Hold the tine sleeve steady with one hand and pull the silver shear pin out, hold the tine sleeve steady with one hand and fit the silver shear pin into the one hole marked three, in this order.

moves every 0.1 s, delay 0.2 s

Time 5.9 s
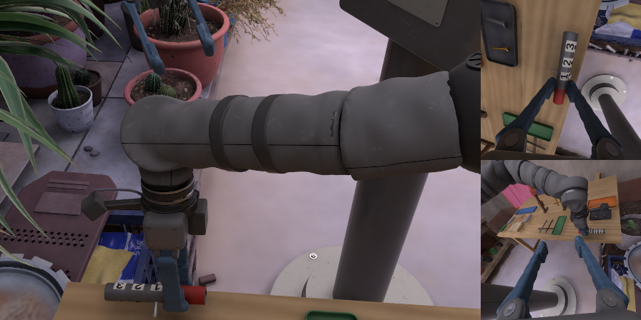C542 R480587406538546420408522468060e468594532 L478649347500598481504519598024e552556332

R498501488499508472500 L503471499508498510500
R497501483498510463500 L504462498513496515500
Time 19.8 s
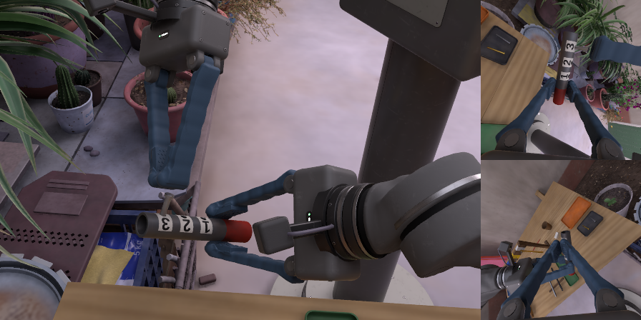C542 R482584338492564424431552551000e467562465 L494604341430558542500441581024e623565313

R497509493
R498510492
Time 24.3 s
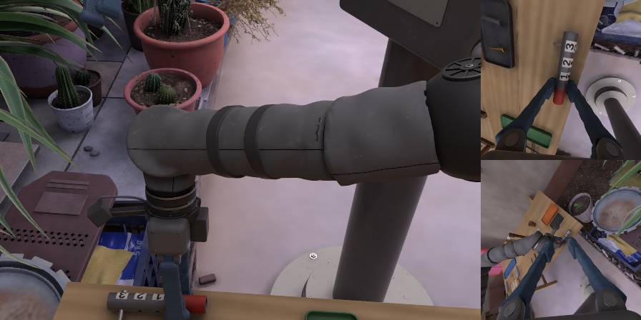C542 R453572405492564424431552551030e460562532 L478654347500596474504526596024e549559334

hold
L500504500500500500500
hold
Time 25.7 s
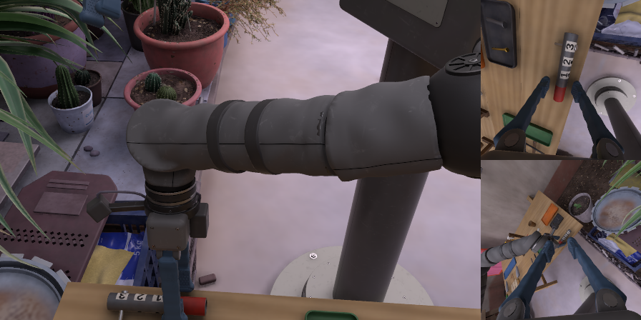C542 R453572406492564424431552551030e460562532 L478652347499596473504527596059e550557333

L500457500
L500465500
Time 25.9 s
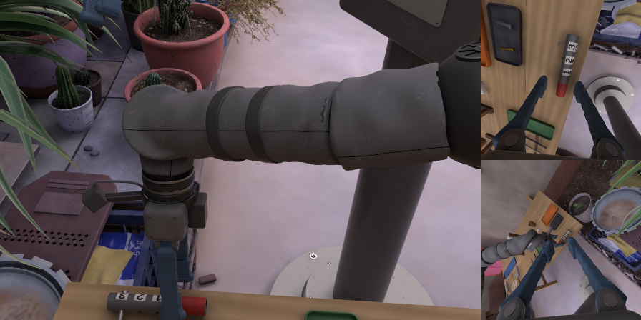C542 R453572405492564424431552551030e460562532 L478646347500597474504526596060e550554333

L500477500
L500488500
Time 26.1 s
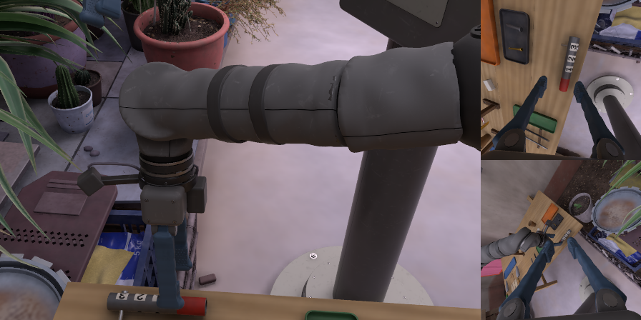C542 R453572405492564424431552551030e460562532 L478639347499597474504526596060e551549332

hold
hold
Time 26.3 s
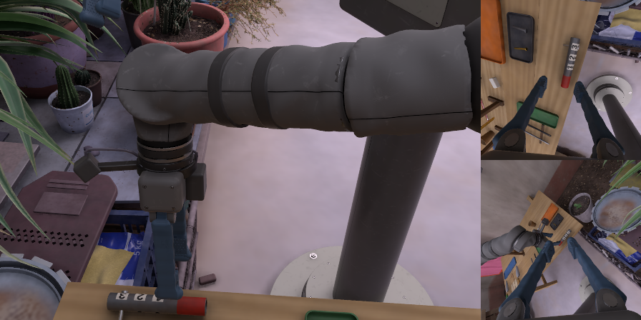C542 R453572406492564424431552551030e460562532 L478634347499597474504526596060e552546332

hold
hold
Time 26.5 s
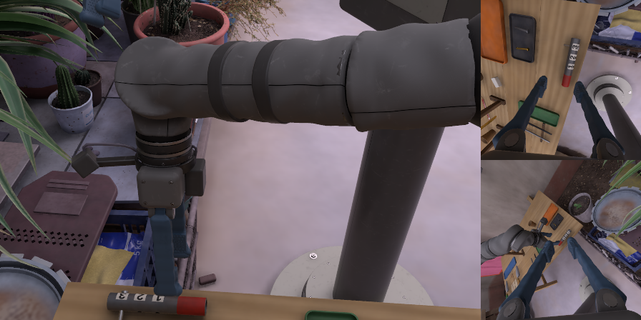C542 R453572406492564424431552551030e460562532 L478633347499597474504526596060e552546332

hold
hold
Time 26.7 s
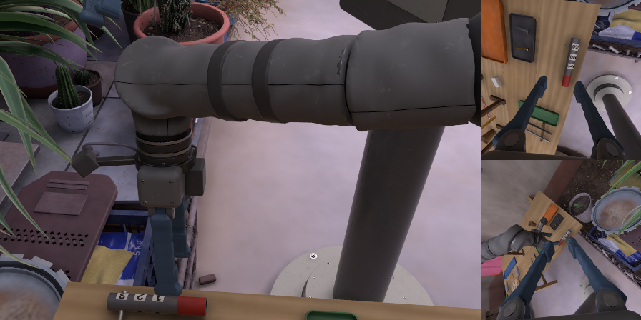C542 R453572406492564424431552551030e460562532 L478633347499597474504526596060e552546332

hold
hold
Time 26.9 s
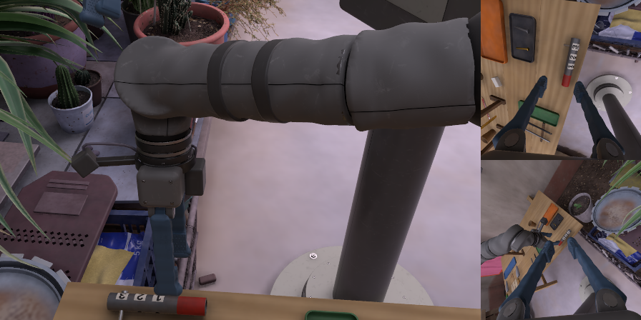C542 R453572406492564424431552551030e460562532 L478633347500597474504526596060e552546332

hold
hold
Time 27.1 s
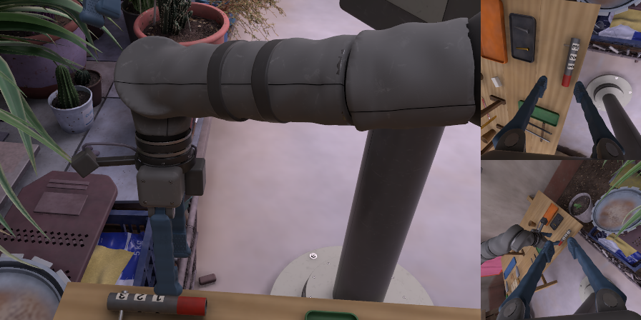C542 R453572406492564424431552551030e460562532 L478633347500597474504526596060e552546332

hold
hold
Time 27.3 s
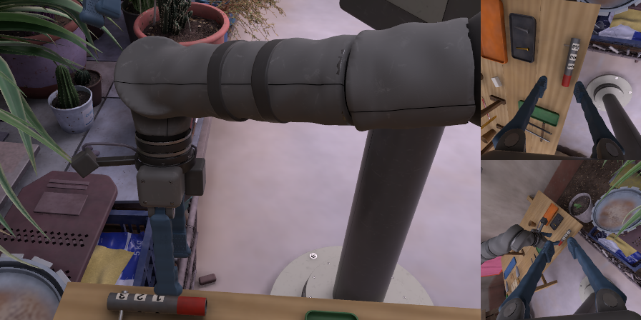C542 R453572406492564424431552551030e460562532 L478633347500597474504526596060e552546332

done
